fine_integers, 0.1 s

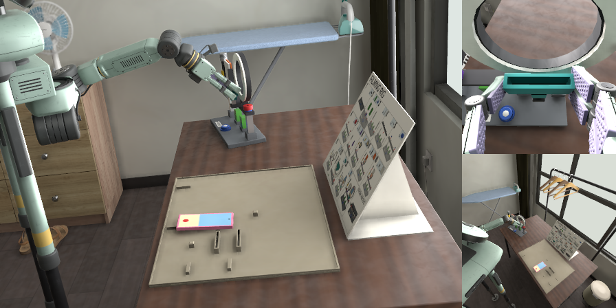R 802 102 959, 69 -17 -71, -25 -97 0, 77. Base. Camera -23 -1596 1497, 39 84 -38, 88 -46 -11
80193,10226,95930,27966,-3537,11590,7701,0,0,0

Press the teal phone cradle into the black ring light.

80186,10240,94865,27931,-3638,11571,6710,4,0,-1
